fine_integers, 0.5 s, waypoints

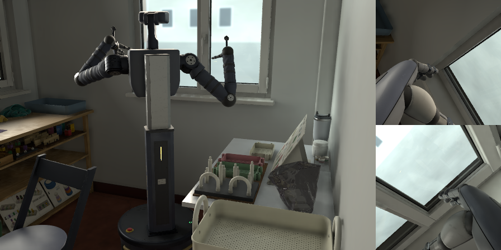R 302 -502 531, 87 40 -28, 36 -92 -17, 96, tips 15 -12 123, 21 106 124, 4 106 125, -13 107 122, -28 104 102. L 540 116 584, 38 -86 -33, -85 -47 25, 96, tips 15 12 123, 21 -106 124, 4 -106 125, -13 -107 122, -28 -104 102. Base. Camera -2020 288 690, 94 -23 -25, -24 -97 0
30192,-50211,53088,-22426,-2776,-16174,9600,1493,-1203,12307,2112,10563,12424,394,10632,12533,-1255,10667,12163,-2814,10436,10223,53967,11580,58360,18823,-8883,11207,9600,1503,1197,12309,2112,-10564,12424,398,-10617,12530,-1257,-10691,12154,-2815,-10436,10223,0,0,0

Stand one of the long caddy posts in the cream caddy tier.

30194,-50182,53056,-22423,-2771,-16177,9600,1492,-1200,12307,2112,10562,12425,393,10631,12533,-1256,10666,12164,-2814,10435,10224,53947,11448,58366,18823,-8878,11212,9600,1502,1195,12310,2112,-10562,12425,398,-10616,12531,-1257,-10692,12153,-2816,-10436,10223,-3,0,-841
